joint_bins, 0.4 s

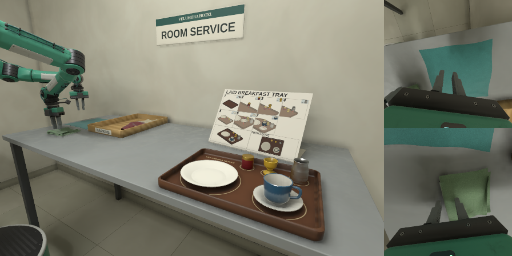R joints 72 9 -112 89 -110 70 -102, 483 26 29, 1 -7 -100, 18 -98 7, 34. L joints 62 19 -72 64 -117 86 113, 700 124 106, -1 -1 -100, 94 -34 -1, 21. Torso joints 788. Base. Camera -118 -1288 335, 83 49 -25, 51 -86 0

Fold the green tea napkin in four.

124 127 126 123 125 125 127 79 128 128 128 128 128 128 128 48 128 128 128 128
